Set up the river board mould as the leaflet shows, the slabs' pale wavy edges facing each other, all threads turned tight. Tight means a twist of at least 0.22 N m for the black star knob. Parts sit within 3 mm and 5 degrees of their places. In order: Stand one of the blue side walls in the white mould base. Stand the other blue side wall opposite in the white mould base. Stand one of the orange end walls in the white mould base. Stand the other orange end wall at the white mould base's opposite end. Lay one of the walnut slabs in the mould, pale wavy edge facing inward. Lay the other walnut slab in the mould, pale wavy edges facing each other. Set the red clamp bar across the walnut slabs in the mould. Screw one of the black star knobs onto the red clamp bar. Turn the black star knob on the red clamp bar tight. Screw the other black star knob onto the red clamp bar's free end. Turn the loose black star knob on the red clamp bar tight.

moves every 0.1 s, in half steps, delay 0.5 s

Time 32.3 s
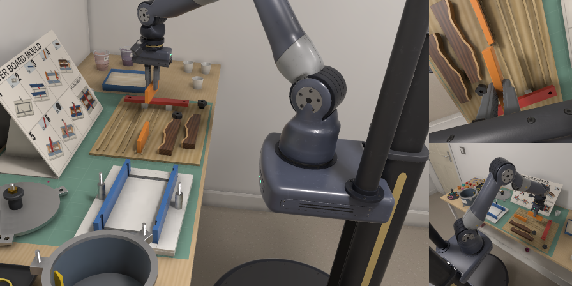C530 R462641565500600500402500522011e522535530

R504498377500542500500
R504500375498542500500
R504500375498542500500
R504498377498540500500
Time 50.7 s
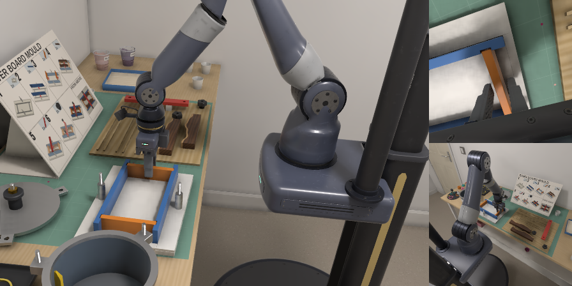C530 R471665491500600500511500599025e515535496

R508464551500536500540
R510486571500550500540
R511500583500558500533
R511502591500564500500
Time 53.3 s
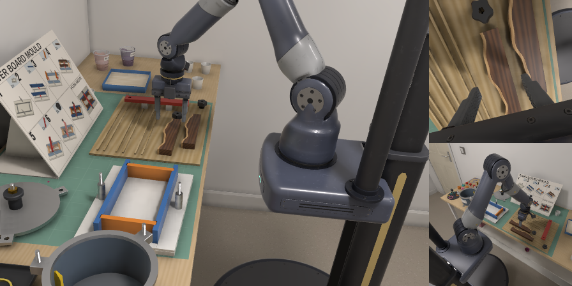C530 R478658553500600500600500491068e524533528

R500524502
R500542502
R500550502
R500544502
R500532500
R502516500
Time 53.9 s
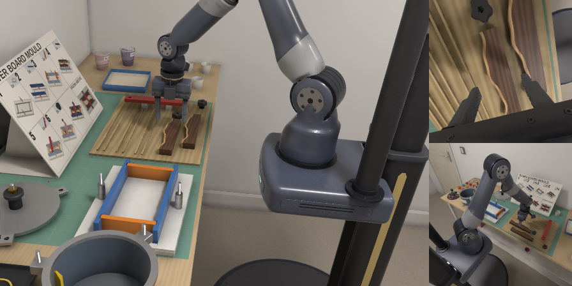C530 R478660552500600500600500491068e522535529

hold
hold
R500498500500500500464
hold
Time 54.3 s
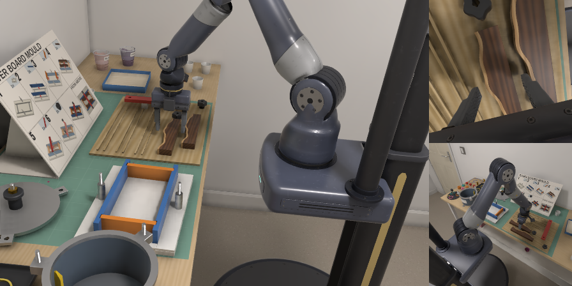C530 R478670553500600500600500492068e516540532

hold
hold
hold
hold
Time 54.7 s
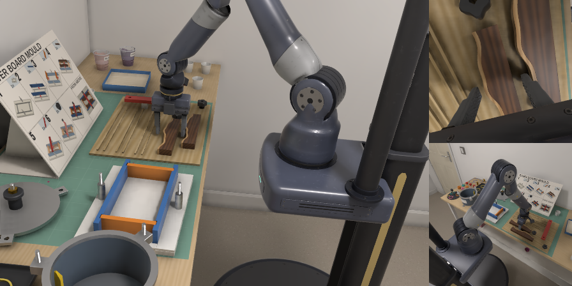C530 R478671553500600500600500491067e516540532

hold
hold
R502484500
R502466500
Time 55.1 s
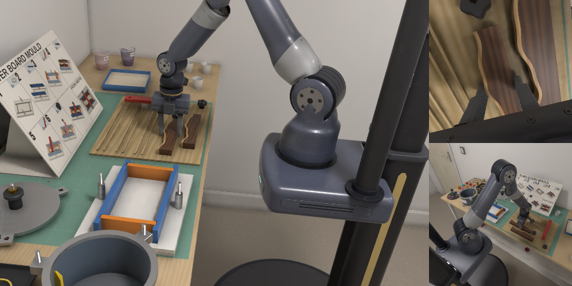C530 R478671553500600500600500492044e516540532

R500438500
R500414498
R501402488
R500406472
R497436438
R496468408500502500500
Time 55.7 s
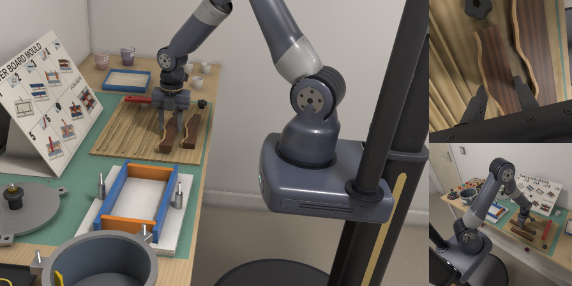C530 R478663553500600500600500491044e520536530

R495488386
R494496378
R494500376
R494500378
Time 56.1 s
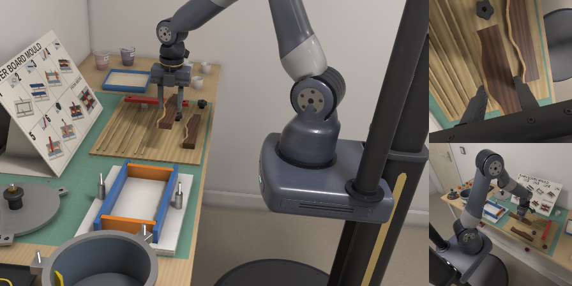C530 R477645546500600500600500492044e531527521

R494500376
R494500374500502500500
R494500376
R494500376
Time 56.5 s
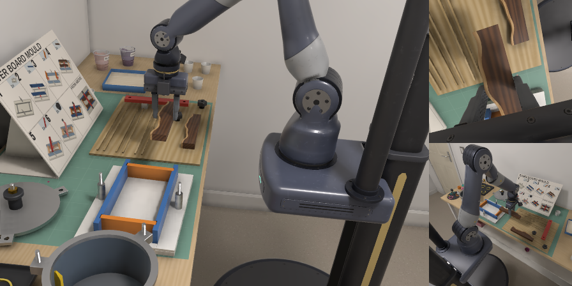C530 R476643520500600501600500491044e533524509

R494506382
R493516394498502500500
R496540422
R496558456
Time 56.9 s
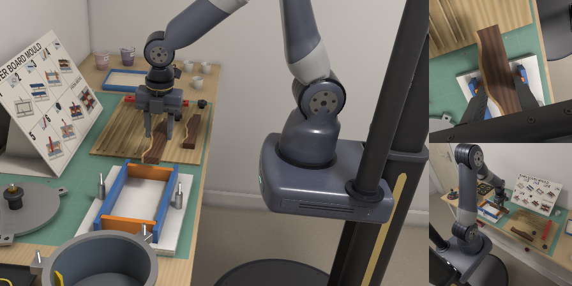C530 R475643492500600502599500490044e532524497

R499554482
R500538496
R502518502
hold
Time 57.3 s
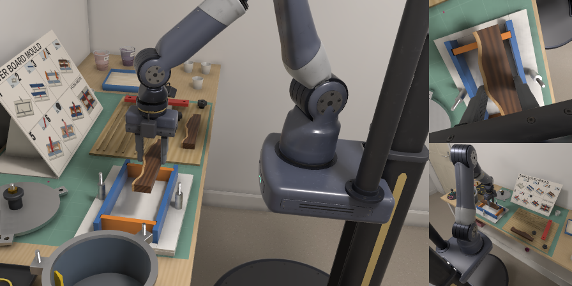C530 R474648470500600501599500489044e528527487

hold
hold
hold
hold
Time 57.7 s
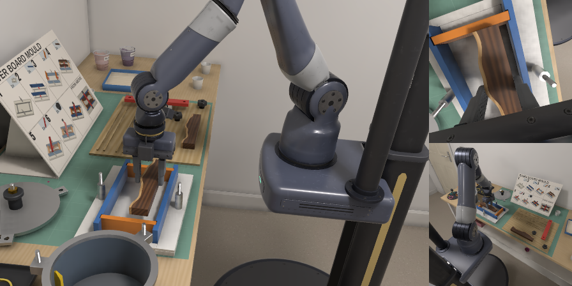C530 R473657467500600501599500489044e522532484

R500500504
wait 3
R502500502
R502504502500498502500
R502508502
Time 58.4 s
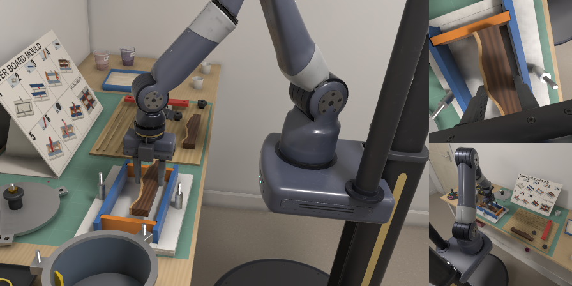C530 R473657468500600501599500489044e521532484

R502508502
R502508502
R502508502
R502510502
R500510500
R500508500
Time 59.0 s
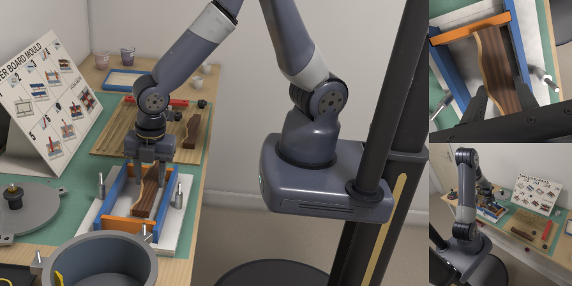C530 R473658468499600501599501490044e521532484

R502508502
R502510502
R502510502
R500508502
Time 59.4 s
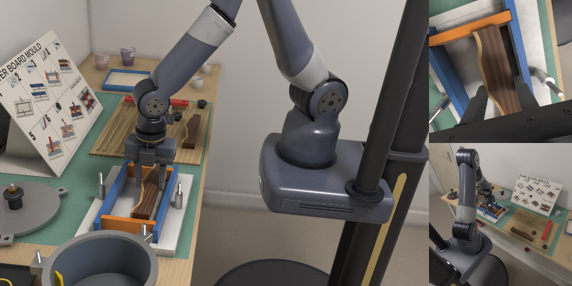C530 R474661468499600501599501490044e519533483

R500508502
R502508500
R502508500
R502510502
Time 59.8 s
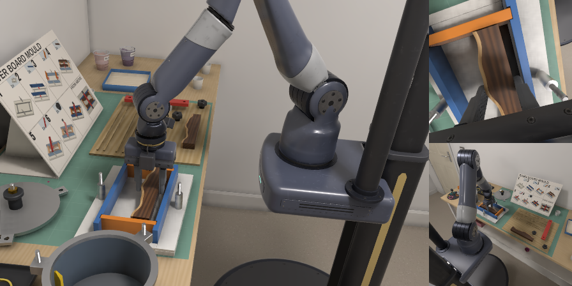C530 R474663468500600501599501490044e517535483

R500510502
R500508502
R502506502
R502504502
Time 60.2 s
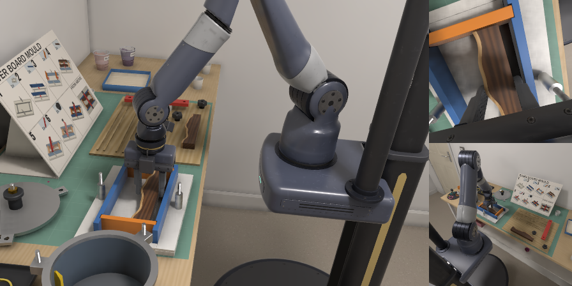C530 R474666468499600501599501490044e516536482

R502504502
R502498502
hold
hold
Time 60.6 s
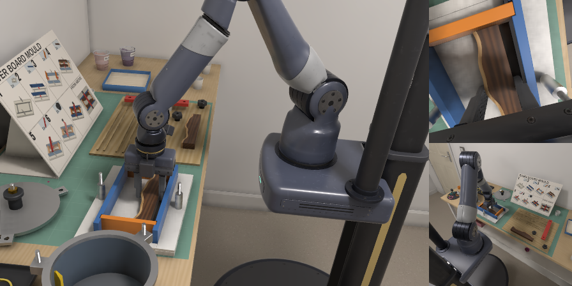C530 R473668468499600501599501490044e515537482

hold
hold
hold
R500498502500500500510
R502500502500500500505
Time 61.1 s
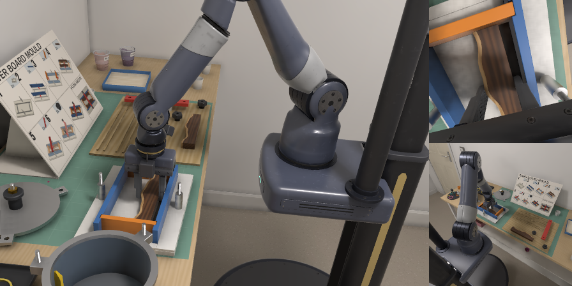C530 R474668468499600501599501490044e515537482

hold
R502498500
hold
R500492502
R500484502
R502480498
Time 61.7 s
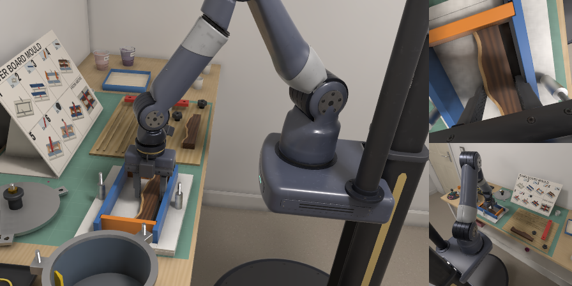C530 R474668468499600501599501490049e515537482

R502482494
R499488492
R499492490
R499496492
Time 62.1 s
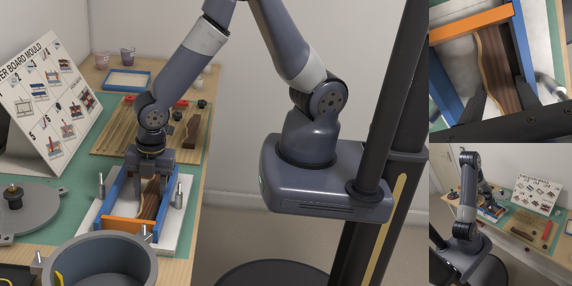C530 R474666468500600501599501490049e516536482

hold
hold
R502498502500500498465
hold
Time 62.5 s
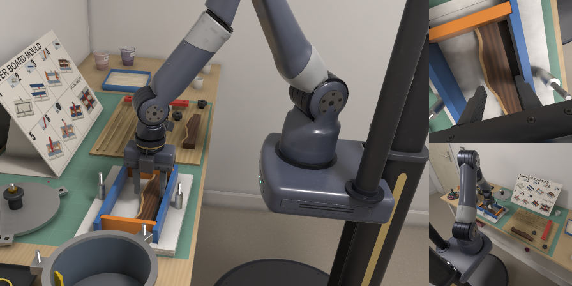C530 R473664466499600501599501490049e517535482

hold
hold
hold
hold
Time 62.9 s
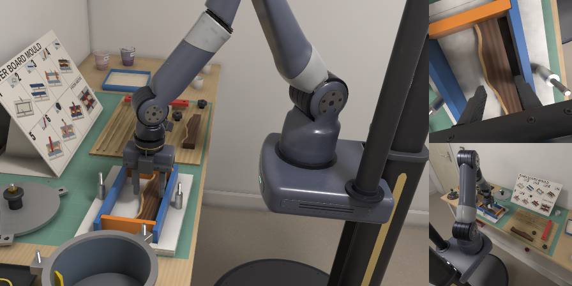C530 R473663465500600501599500490049e517535481

R502502502
R502506502
R502510500
R500508500
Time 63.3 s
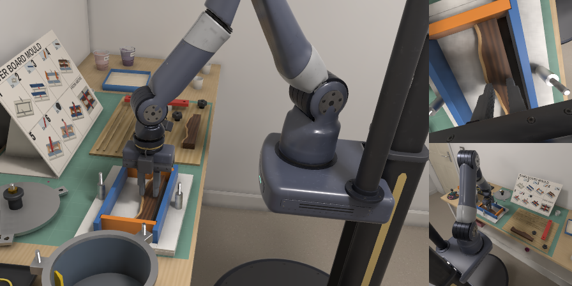C530 R473663465500600501599500490014e517535481

R502504502
R506504502
R510504501
R514504501500500500500
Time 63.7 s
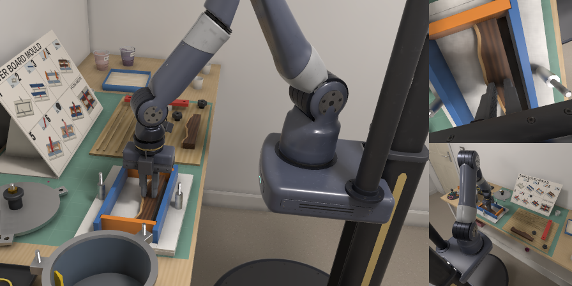C530 R473665465500600501599500490014e516536481

R516504501
R514504501
R510502501
R508502501
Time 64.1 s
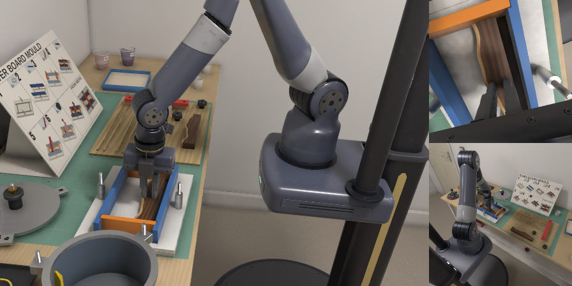C530 R474665465500600501599500490014e517536481

R504496500
R504484500
R502470502
R502462502
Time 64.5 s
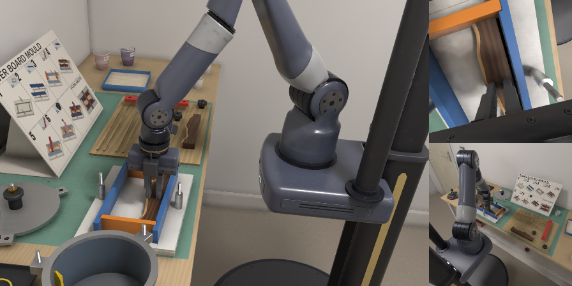C530 R476665465500600501599500490014e518535481

R500464502
R500480500
hold
hold
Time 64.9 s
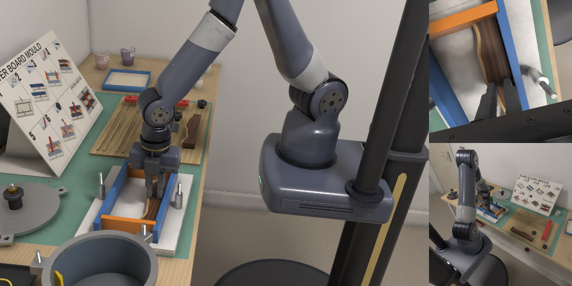C530 R477662465500600501599500490014e520533482

R502498502
R502494502
R500482502
R500468506
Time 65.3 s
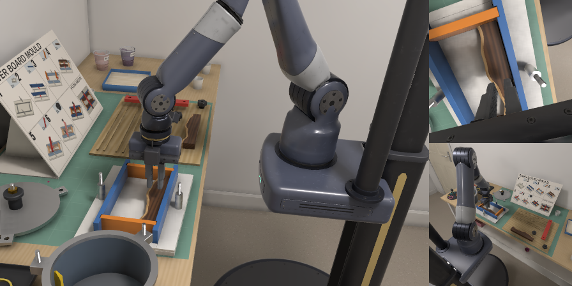C530 R477657465500600501599500490014e523531483

R504450520
R509444541500500500540
R516462577500500500540
R521486607500500500540
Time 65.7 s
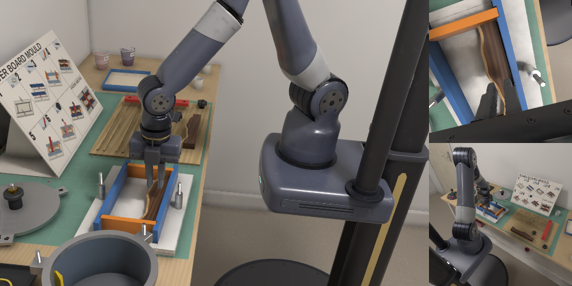C530 R477656465500600501599500490014e524530483

R522500621500500500540
R522502627500498500536
R522504625
R524504626
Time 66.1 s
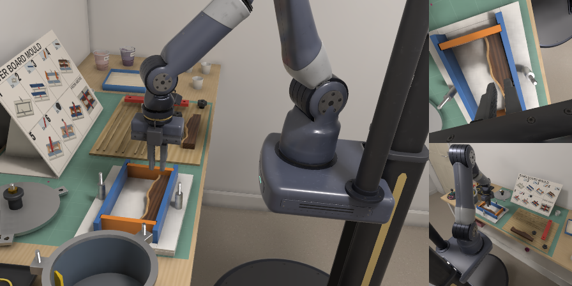C530 R479646474500600501599500490023e532524490

R525504628
R522504627
R524506624
R524508626502498500500
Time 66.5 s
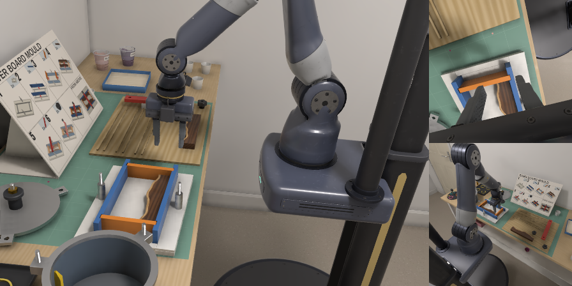C530 R483646501500600500600500491059e536522501

R522514627
R522524621
R519536609
R515542591
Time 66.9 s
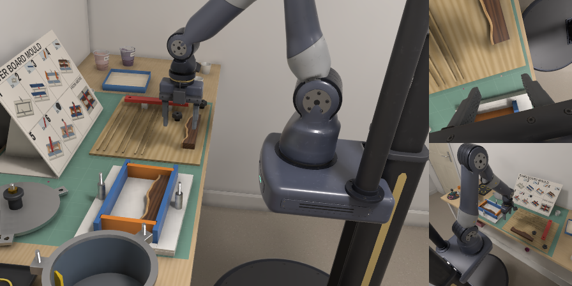C530 R488647529500600500600500491068e537522513

R511536559
R507526534
R503512516500498500500
R500502504
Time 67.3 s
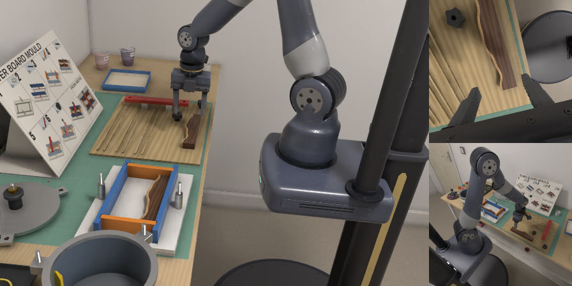C530 R493652555500600500600500492068e535526527

hold
hold
hold
hold
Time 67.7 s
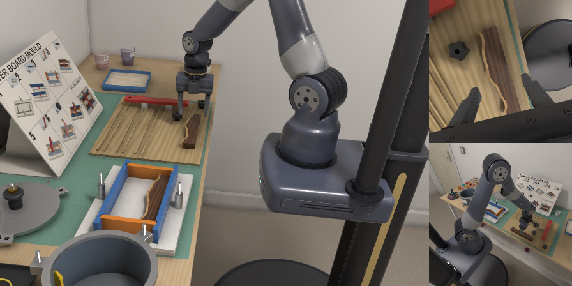C530 R495658564500600500600500492068e532530534

R500500498
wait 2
R502502500
R500512500
R500524500
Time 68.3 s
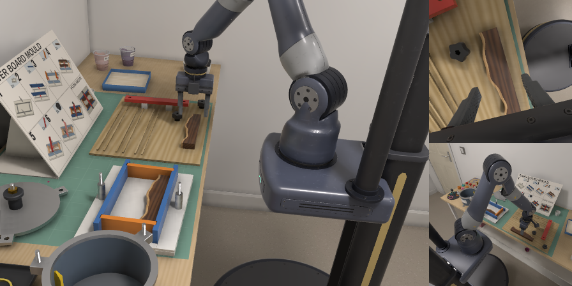C530 R495658564500600500600500492068e532530534

R498540502
R498550502
R500544502
R502532500
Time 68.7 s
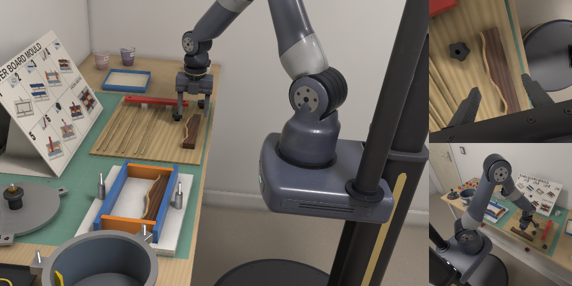C530 R495659563500600500600500492068e531531534

R502516500
hold
hold
R500498500500500500463
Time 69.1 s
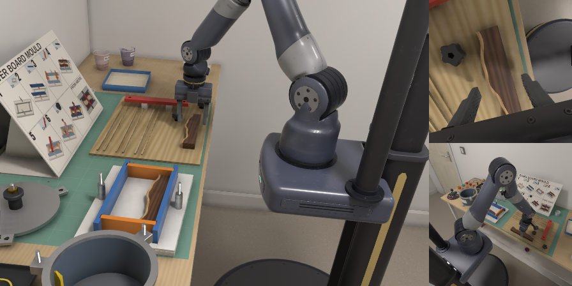C530 R494668564500600500600500492068e526537539

hold
hold
hold
hold
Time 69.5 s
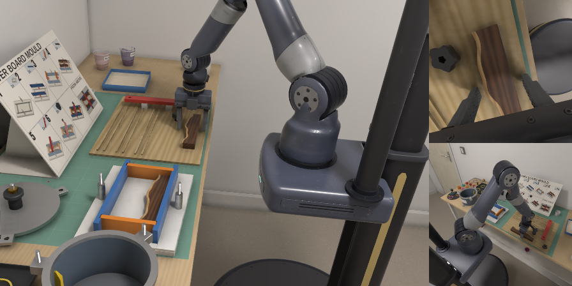C530 R494671564500600500600500492068e524538540

hold
hold
hold
R502486500
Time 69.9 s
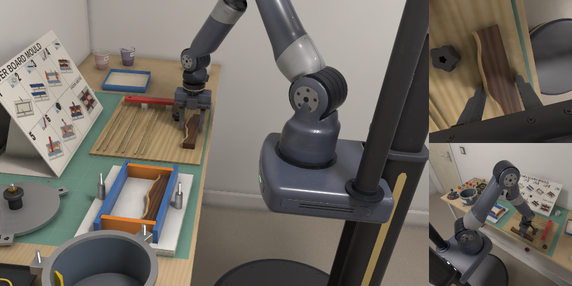C530 R494671564500600500600500492045e524538540

R502468500
R502440500
R500414498
R498404494500496500500
R497412486500488500500
R491434469500472500500
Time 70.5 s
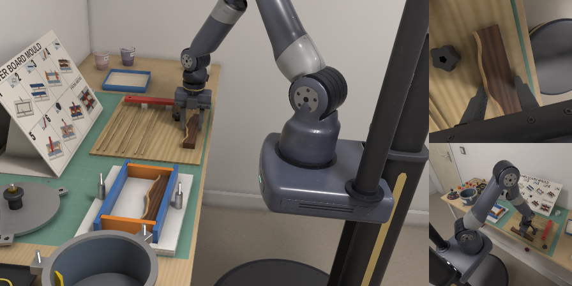C530 R494669564500600500600500492044e526536538

R486462451500458500500
R479484436500444500500
R476496428500436500500
R476500422500434500500
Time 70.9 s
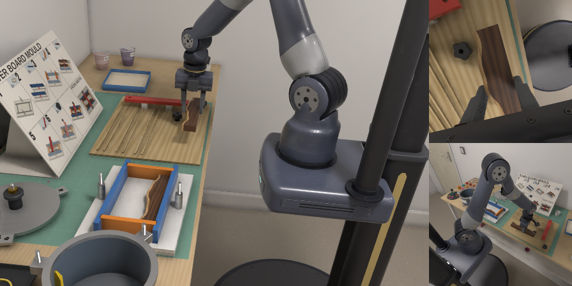C530 R494651563500600500600500495044e537526529

R478500422500434500500
R478498424498434500500
R478498424498432500500
R478500424498432500500
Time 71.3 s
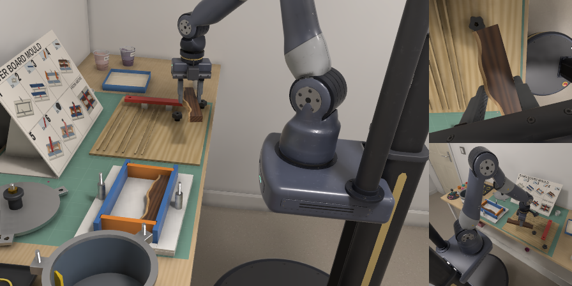C530 R490644551500600500595500530044e539523520

R478500424500434500500
R476498424500434500500
R476498422498432500500
R478500424498432500500
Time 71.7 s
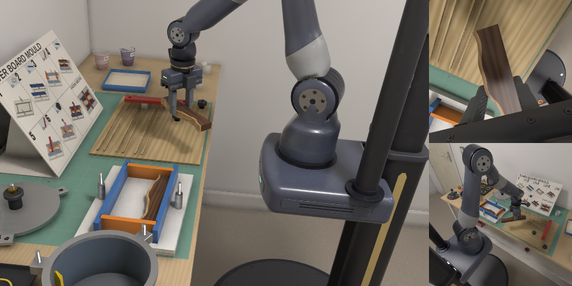C530 R485644534500600500568500574044e537522513

R478500424500432500500
R476498424500434500500
R478498424498434500500
R478498424498432500500
